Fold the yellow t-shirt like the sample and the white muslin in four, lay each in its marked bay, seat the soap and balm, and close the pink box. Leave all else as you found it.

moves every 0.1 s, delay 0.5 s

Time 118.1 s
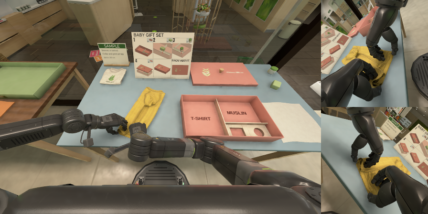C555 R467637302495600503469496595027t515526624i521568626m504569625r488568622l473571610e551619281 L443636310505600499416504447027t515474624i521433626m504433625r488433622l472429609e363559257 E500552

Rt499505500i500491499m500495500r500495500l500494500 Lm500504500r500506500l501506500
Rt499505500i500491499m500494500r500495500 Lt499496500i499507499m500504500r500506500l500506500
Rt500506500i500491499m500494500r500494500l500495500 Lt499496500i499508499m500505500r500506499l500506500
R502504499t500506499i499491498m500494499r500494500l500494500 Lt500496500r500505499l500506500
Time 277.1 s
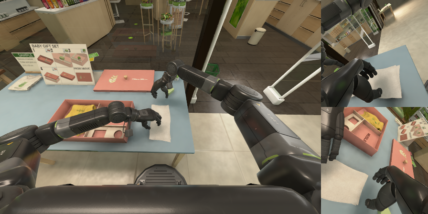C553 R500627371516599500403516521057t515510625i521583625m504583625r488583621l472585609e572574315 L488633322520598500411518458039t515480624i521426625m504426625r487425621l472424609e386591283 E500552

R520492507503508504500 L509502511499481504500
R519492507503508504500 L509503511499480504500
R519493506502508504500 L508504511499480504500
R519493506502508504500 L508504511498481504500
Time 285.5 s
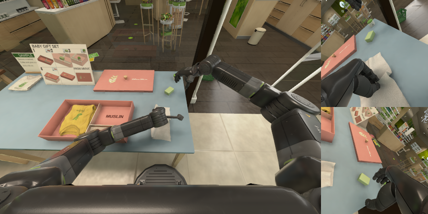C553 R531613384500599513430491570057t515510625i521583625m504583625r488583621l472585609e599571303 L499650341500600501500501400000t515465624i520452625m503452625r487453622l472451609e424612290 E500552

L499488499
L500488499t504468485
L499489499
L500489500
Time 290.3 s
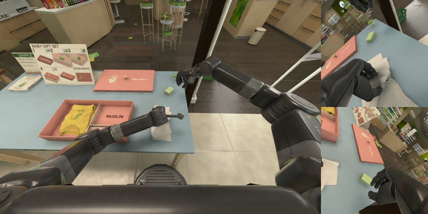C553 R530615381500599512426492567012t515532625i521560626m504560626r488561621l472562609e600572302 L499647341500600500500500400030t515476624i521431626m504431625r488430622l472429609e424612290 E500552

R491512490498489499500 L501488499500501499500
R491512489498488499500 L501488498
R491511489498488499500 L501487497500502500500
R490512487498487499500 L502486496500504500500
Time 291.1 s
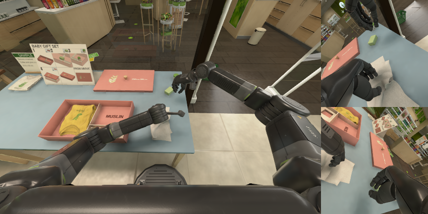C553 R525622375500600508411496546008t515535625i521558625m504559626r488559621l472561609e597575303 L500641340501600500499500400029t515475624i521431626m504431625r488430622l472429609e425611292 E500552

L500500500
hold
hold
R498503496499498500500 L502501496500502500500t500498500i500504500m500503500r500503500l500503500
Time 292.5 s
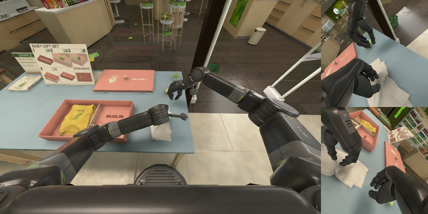C553 R518629366499600503402499522008t515535625i521558625m504559626r488559621l472561609e593580304 L503636334500600500487500401011t515466624i521441626m504440625r488440622l473437609e425609293 E500552

R493515490500493500500 L506507489500505500500i500496501
R493515490500494500500 L506509490500505500500
R494515491500494500500 L505512490500505500500
R496515492500495500500 L504513492500504500500
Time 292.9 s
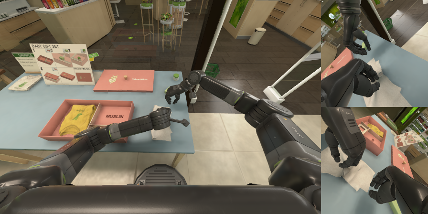C553 R516633361500600500401500512008t515535625i521558625m504559626r488559621l472561609e592582304 L506638330500600500480500402002t516460623i521445624m504442625r488441622l473439609e425610292 E500552

R497515494500496500500 L503513494500503500500
R498513496 L502511497
R498512498 L501511498
R499511499 L500510498
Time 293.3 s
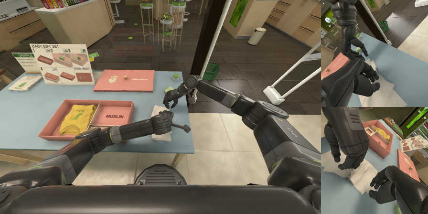C553 R513639357500600500400500502008t515535625i521558625m504559626r488559621l472561609e590584304 L509640326500600500473500404008t515464625i521442626m504441625r488441622l473439609e426611291 E500552

R499510499 L500509498
R499508499 L500507499
R499507499 L500506500
hold
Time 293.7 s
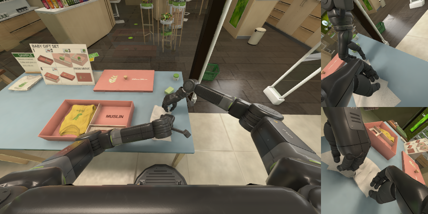C553 R512644354500600500400500497008t515535625i521558625m504559626r488559621l472561609e588587303 L510645324499600500469500405008t515464625i521442626m504441625r488441622l473439609e425613289 E500552

hold
hold
L499501499
R500501500 L499502499
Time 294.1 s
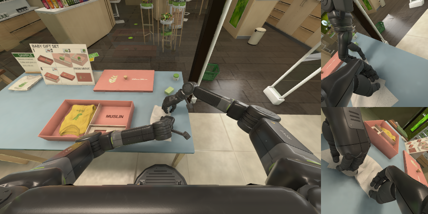C553 R511648354500600500400500497008t515535625i521558625m504559626r488559621l472561609e588588303 L510648323499600500469500405008t515464625i521442626m504441625r488441622l473439609e425614288 E500552

R500502500
R500503499 L500503500
R500503499 L500503500
R500503499
R500503500 L500502499
R499503500 L500503499
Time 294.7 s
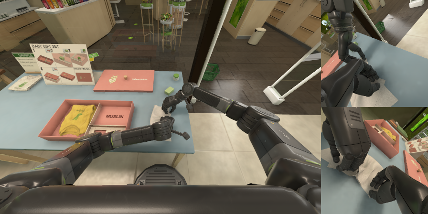C553 R511649354500600500400500497008t515535625i521558625m504559626r488559621l472561609e587589303 L510649323499600500469500405008t515464625i521442626m504441625r488441622l473439609e425614288 E500552

R500503500
hold
hold
R500502501500499500500 L500503499500501500500
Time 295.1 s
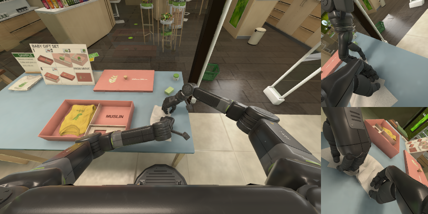C553 R511650354500600500400500497008t515535625i521558625m504559626r488559621l472561609e587589302 L510649323499600500469500405008t515464625i521442626m504441625r488441622l473439609e425614288 E500552

R500502502500498500500 L500503497500502500500t500501500
R500502504500497500500t500501499m501501499 L499502496499503500500
R500503505500496499500 L499502495499504500500
R499502506500495499500t499500500 L499502494500504500500
R499502506500494500500i500501501m500500501 L499502494500505500500
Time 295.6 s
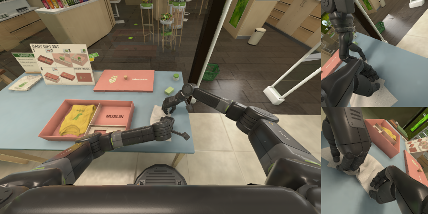C553 R511650354500600500400500497008t515535625i521558625m504558625r488559621l472561609e587589302 L510649323500600500469500405008t515464625i521442625m504441625r488441622l473439609e425614288 E500552

R500502506500494500500t500502499i500499500m499501500r500496500l500495500 L499503493500505500500
R500502507500494500500t501507498i500497499m500499500r500495500l500494500 L500503493500505500500t501502500
R499503508500493500500t501508498i500496499m500498500r500495500 L500502492500506500500
R499502508500493500500m500498500 L499503492499506500500
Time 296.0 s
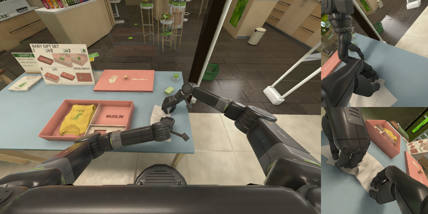C553 R511650356500600500400500493007t516536624i521558625m504559625r488559621l472561609e585589303 L510649322500600500466500406008t515465624i521442626m504441625r488441622l473439609e424614288 E500552

R499502508501493499500t500502500 L499503491499506500500t500501500i500500499
R498502508501493499500t500499500l501499500 L499502491500506500500m500500501
R498502507500493500500t499493502i500505501m500502501r500506500l500505500 L499502491500506500500
R498502507500493500500i500506501m500503501l500506500 L498502492500506500500t500498499i500501500m500501500r500504500l500505500
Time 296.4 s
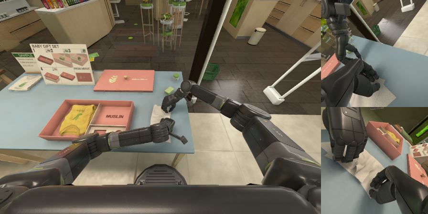C553 R511650358500600500401500485004t515538623i521556625m504559625r488556622l472557609e581589306 L510649320500600501460501408008t515465624i521441626m504441625r488441622l473439609e422614287 E500552

R498502507500494500500i500507501l500505500 L498503493499505500500t501492498i500504499m500502499r500505500
R498502507500494499500t499495501i500506501 L498503493499505500500t501486496i500507498m500503498
R497502506500494499500t499495501m500502501 L498502493500505500500t501488496
R497502506501494500500t499495501i500503501 L498502494500505500500l500501500
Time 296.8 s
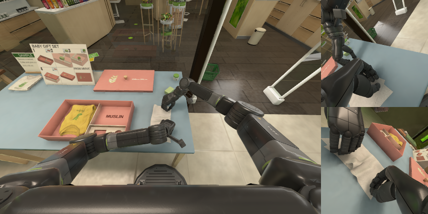C553 R510650361500600500403500475000t516541623i521554624m504557624r488553621l472555609e574588309 L510649317500600500452500412009t515465624i521441625m504441625r488441622l473439609e419613287 E500552

R497502505501495500500t499495501 L498502495500504500500t499509503i500496502m500497502r500495500l500495500
R498502505500496500500i500502501m499501501 L498502495500503500500i500495502m500497502l500495500
R499503503500497500500 L499502495500503500500
Rt499497501i500501501 Li500497501m500498501
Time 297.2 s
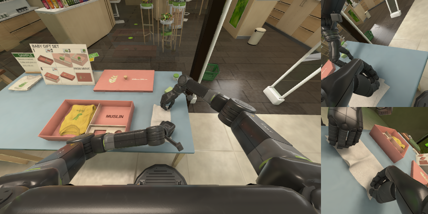C553 R510650363500600499405499468005t516538624i521559625m504558625r488559622l472561609e569587311 L509650314500600500446500416000t516458622i521445624m504443624r488446622l472443609e418613286 E500552

Lt500502501i500498501
Ri500501501
Rt498498500 Lt500502500
R500503500i500501500m501501500
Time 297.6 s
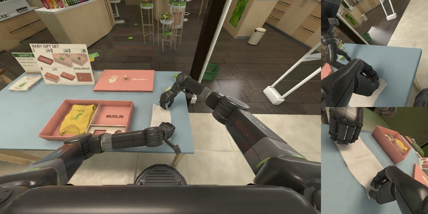C553 R509650366500600500408499460010t515535624i521560625m504559625r488559622l472561609e562585313 L509650312500600501441501419006t515462624i521442625m504442625r488442622l472439609e415612286 E500552

R500500500500500499500i500501500 L500501499499499501500i500498500
R500497500 L500498499t501502500m500500501
R501493501500501499500 L500494500499498501500t501500500i500499500
R501490501500502499500t501502500i500499500m500499500 L499491501t500499500i500501500m500501500
R501492500 Lm500501499
L500498500500499500500
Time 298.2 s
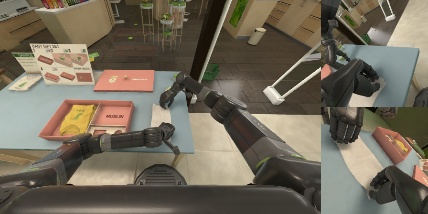C553 R509650366499600500409499460010t514534624i521559626m504559625r488559622l472561609e562585313 L509649312500600501440501420009t515465624i521441626m504441625r488441622l472439609e415612286 E500552

hold
Li500501500
hold
R500499500500501500500t500495500i500505500m500505500r500505500l500505500 L499499501t500506500i500495500m500494500r500494500l500494500
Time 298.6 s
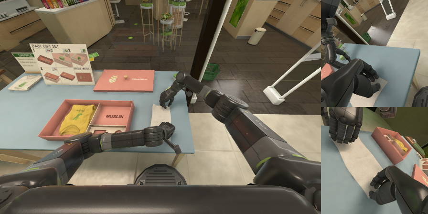C553 R509647366501600500408501461011t514533625i521560626m504559626r488559622l472561609e563584313 L508647312499600499442499419010t515466624i521440626m504441626r488441622l472439609e416612287 E500552

R501495500500503501500t500489500i500510500m500511500r500509500l500511500 L499496502500499500500t500511500i500489500m500489500r500489500l500489500
R503491501501505501500t500485500i500515500m500512500r500514500l500513500 L498493504501497500500t500516500i500485500m500485500r500485500l500486500
R505488501501506501500m500511500r500512500l500511500 L498491505501496500500t500517500i500483500m500484500r500483500l500487500
R505487501500507500500 L497490506501495500500t500518500i500482500m500482500r500487500l500483500
R506486501500508500500 L497491508500495500500t500517500i500483500m500484500r500486500l501485499
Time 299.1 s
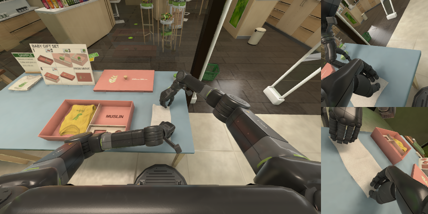C553 R509646366501600500408501461009t515535625i521559626m504559626r488559622l472561609e564583313 L508647312499600499443499418009t515465624i521441626m504441625r488441622l472439609e416612287 E500552

R506486502500509501500 L496493510500493500500m500489500r500488500
R508486503500511501500 L496495512500492500500l500495498
R509486503500512501500 L495498515500490500500
R510485503501514500500 L493500519500487500500
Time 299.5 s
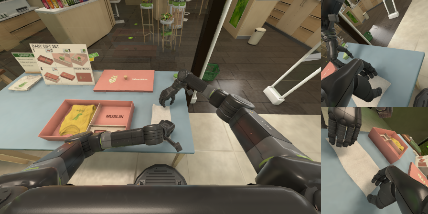C553 R510643366500600500406500466036t515521625i521573626m504572626r488573622l472575609e568583312 L508644313499600500445500416040t515481624i521426626m504426625r488425622l472424609e417611288 E500552

R512485504501515500500e524493494 L492501523501485500500e505499504
R513485505501516500500e524491494 L491501526501483500500
R514486505501516501500 L491500527501483500500
R513488505502516501500 L491500526500483500500
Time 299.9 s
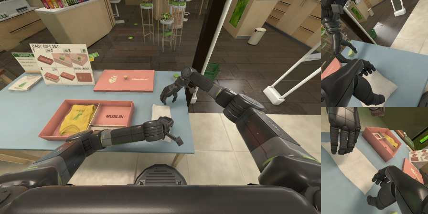C553 R513637368499600500402500480041t514519625i521575626m504575626r488575622l472577609e577582310 L506640318500600500454500411073t515497624i521409626m504409625r488408622l473409608e418611289 E500552

R511490504502514501500 L493501521500486500500
R508492504502512500500 L494502517500489500500
R506494503501510500500 L495504513501492500500
R505496502501508500500 L496506510501494500500
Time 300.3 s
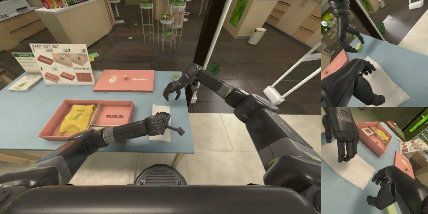C553 R517631369500600501400500498041t514519625i521575626m504575626r488576622l472577609e584580309 L503640326500600500471500404074t515498624i521409626m504409625r488408622l473410609e420611290 E500552

R505497502501507501500 L497509508501495500500
R504498501501506500500 L498511506500496500500
R503499501501505500500 L498511504500497500500
R502500501500504500500 L498511502
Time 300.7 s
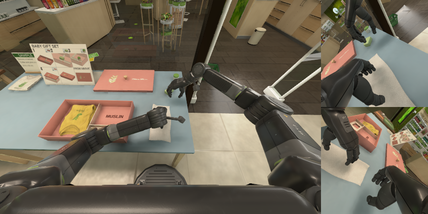C553 R521627371499600504402499518041t514519625i521575626m504575626r488576622l472577609e591578306 L500641335500600500490500400074t515498624i521409626m504409625r488408622l473410609e423611291 E500552

R501500501500503500500 L498508501501499500500
L499505500
R500500499
R500501499
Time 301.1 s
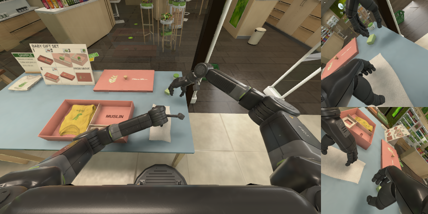C553 R524625372500600505404498529041t514519625i521575626m504575626r488576622l472577609e594577304 L499644339500600500498500400074t515498624i521409626m504409625r488408622l473410609e424612290 E500552

hold
hold
L500503499
L500506499
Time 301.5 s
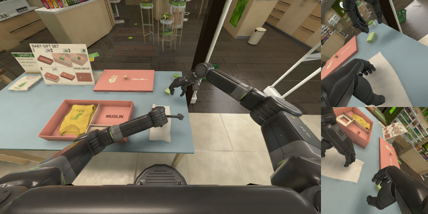C553 R524625373500600505405498532041t514519625i521575626m504575626r488576622l472577609e595577304 L499646340500600501499501400074t515498624i521409626m504409625r488408622l473410609e424612290 E500552

L500508499
L500507499
hold
hold
hold
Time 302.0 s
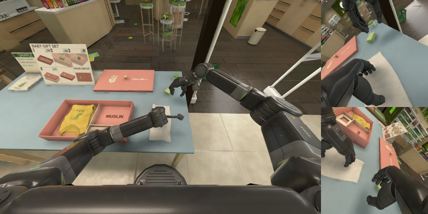C553 R524625373500600505405498532041t514519625i521575626m504575626r488576622l472577609e594577304 L499647339500600501499501400074t515498624i521409626m504409625r488408622l473410609e424612289 E500552

hold
L500502500
L500504500
L500506499
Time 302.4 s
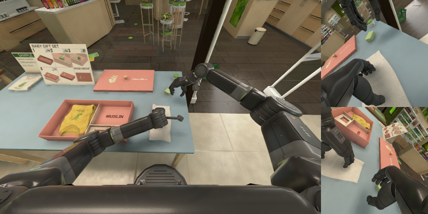C553 R524625373500600505405498532041t514519625i521575626m504575626r488576622l472577609e594577304 L499649339500600501499501400074t515498624i521409626m504409625r488408622l473410609e424613289 E500552

L500506499
L499507499
hold
Lt501499500
L499506498
Li500500499m501499500
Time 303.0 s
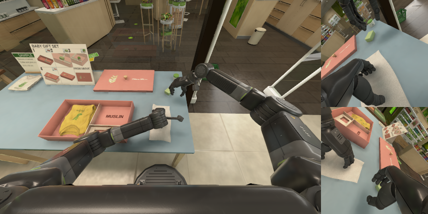C553 R524625373500600505405498532041t514519625i521575626m504575626r488576622l472577609e594577304 L499650339500600501499501400074t515498624i521409626m504409625r488408622l473410609e424613288 E500552

Lt501498500
hold
L499505499m500499501
Lt501498501
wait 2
Lt501495500i500507500m500505500r500504500l500505500
Lt501496500
Li500507500m500505500r500504500
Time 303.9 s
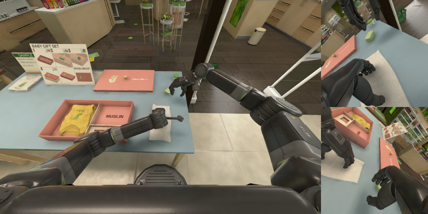C553 R524625373500600505405498532041t514519625i521575626m504575626r488576622l472577609e594577304 L499650340500600501499501400074t515498624i521409625m504409625r488408622l473410609e424613288 E500552

Lt500495500i500506500m500505500r500504500l499505500
Li500506500m500505500r500504500l499506500
Lt501494500i500505500m500505500r500504500l500506500
Lt501494500i500505500m500505500r500505500l500506500
Lt501494500m500505500r500505500l500506500
L499506499t501494500i500505500m500505500r500505500l500506500
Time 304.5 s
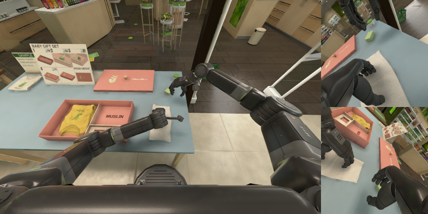C553 R524625373500600505405498532041t514519625i521575626m504575626r488576622l472577609e594577304 L499650340500600501499501400068t515497624i521417625m504412625r488412622l473415609e424613288 E500552

Lt501493500m500504500r500505500l500506500
Li500504500m500504500r500505500l500506500
Lt501493500i500504500m500504500r500505500l500505500
Lt500493500m500504500r500506500l500505500
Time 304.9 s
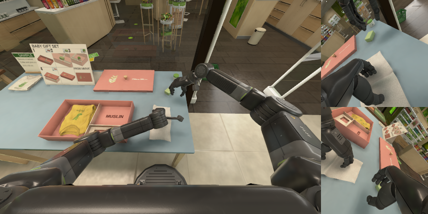C553 R524625373500600505405498532041t514519625i521575626m504575626r488576622l472577609e594577304 L499650340500600501499501400060t514494624i521421625m504417625r488417622l472422609e424613288 E500552

Li500504500m500504500r500506500l500505500
L499505498t501493500i500504500m500504500r500506500l500505500
Lm500504500r500506500l500505500
Lt501494500i500504500m500504500r500506500l500505500
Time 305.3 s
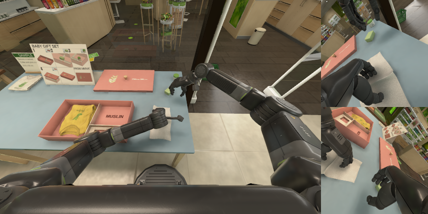C553 R524625373500600505405498532041t514519625i521575626m504575626r488576622l472577609e594577304 L499650340500600501499501400051t515490624i521426625m504423625r488425622l472431609e424613289 E500552

L498506499t500494500m500504500r500506500l500505500
Lt500494500i500504500m500504500r500506500l501505500
Lt500494500i500504500m500504500r500506500l501505500
Lt501494500i500504500m500504500r500506500l500505500
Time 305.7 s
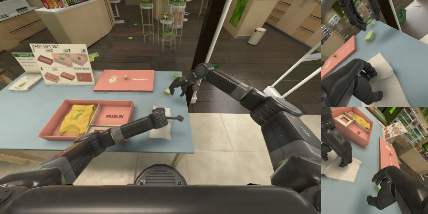C553 R524625373500600505405498532041t514519625i521575626m504575626r488576622l472577609e594577304 L499650340500600501499501400042t514485624i521429625m504428625r488432622l472438609e424614288 E500552

Lt501494500i500504500m500504500r500506499l500505500
Lt501494500i500504500m500504500r500506499l500505500
L499505498t501494500i500504500m500504500r500505500
Lt500493500i500504500m500504500r500504500
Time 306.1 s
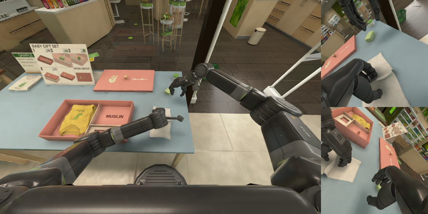C553 R524625373500600505405498532041t514519625i521575626m504575626r488576622l472577609e594577304 L499650340500600501499501400033t514481624i521432625m504433625r488440622l472444609e424613288 E500552

L499506499t500493500i500504500m500504500r500505500
Lt500493500i500504500m500504500
Lt501493500i500505500m500504500
Lt501491499i500505500m500504500
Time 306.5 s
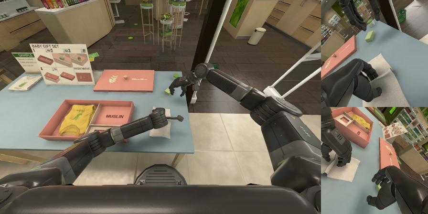C553 R524625373500600505405498532041t514519625i521575626m504575626r488576622l472577609e594577304 L499650340500600501499501400024t515477624i521437625m504438625r488447621l472450609e424613289 E500552

L498505500t501491499i500505500m500504500
Lt501492499i500505500m500504500
Lt500493500i500505500m500504500
L498506498t500493500i500506499m500505500
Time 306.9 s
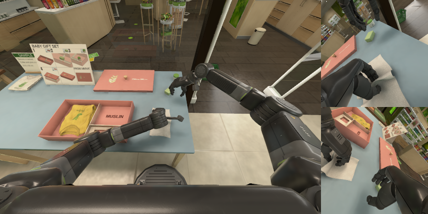C553 R524625373500600505405498532041t514519625i521575626m504575626r488576622l472577609e594577304 L499649340500600501499501400014t514472625i521442625m504443625r488452622l472451609e425614289 E500552

Lt500497499i500506498m500505500
Lt501489497i500507498m500502499
Lt502477492i499513495m501505497
Lt504466485i498518492m501508495
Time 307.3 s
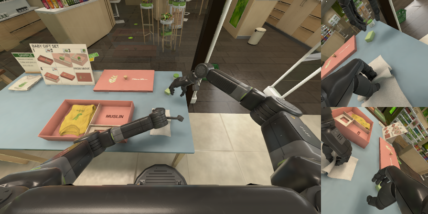C553 R524625373500600505405498532041t514519625i521575626m504575626r488576622l472577609e594577304 L499649340500600501499501400003t515465625i521447626m504448625r488453622l472451609e424613288 E500552

Lt504464483i497520491m501509495
L499506499
hold
Lm500510495
